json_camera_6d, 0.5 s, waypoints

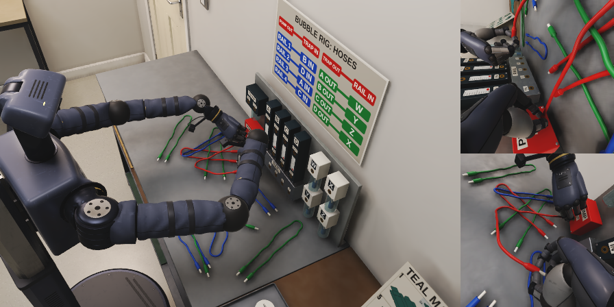R 37 73 1465, -13 87 48, -9 -50 86, 0, tips 18 36 106, 19 55 107, 7 45 63, -10 43 56, -22 42 51. L 50 -61 1619, 66 26 70, -42 -64 64, 0, tips 20 -38 125, 16 -58 127, 6 -44 69, -10 -41 62, -22 -40 56. Base. Camera 1157, 0 -71 -71
{"right": {"position": [0.037, 0.073, 1.465], "rotation": [-0.988, -0.071, -0.139, -0.086, -0.496, 0.864], "gripper": 0.000, "thumb": [0.018, 0.036, 0.106], "index": [0.019, 0.055, 0.107], "middle": [0.007, 0.045, 0.063], "ring": [-0.010, 0.043, 0.056], "little": [-0.022, 0.042, 0.051]}, "left": {"position": [0.050, -0.061, 1.619], "rotation": [-0.621, 0.719, 0.312, -0.424, -0.643, 0.637], "gripper": 0.000, "thumb": [0.020, -0.038, 0.125], "index": [0.016, -0.058, 0.127], "middle": [0.006, -0.044, 0.069], "ring": [-0.010, -0.041, 0.062], "little": [-0.022, -0.040, 0.056]}, "base": [0.000, 0.000, 0.000]}

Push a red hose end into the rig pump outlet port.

{"right": {"position": [0.038, 0.074, 1.467], "rotation": [-0.987, -0.073, -0.142, -0.088, -0.495, 0.864], "gripper": 0.000, "thumb": [0.020, 0.050, 0.099], "index": [0.022, 0.041, 0.097], "middle": [0.006, 0.045, 0.063], "ring": [-0.011, 0.042, 0.056], "little": [-0.022, 0.041, 0.051]}, "left": {"position": [0.063, -0.065, 1.625], "rotation": [-0.615, 0.723, 0.314, -0.429, -0.642, 0.636], "gripper": 0.000, "thumb": [0.017, -0.056, 0.119], "index": [0.019, -0.038, 0.120], "middle": [0.006, -0.044, 0.068], "ring": [-0.010, -0.041, 0.061], "little": [-0.021, -0.040, 0.055]}, "base": [0.000, 0.000, 0.000]}
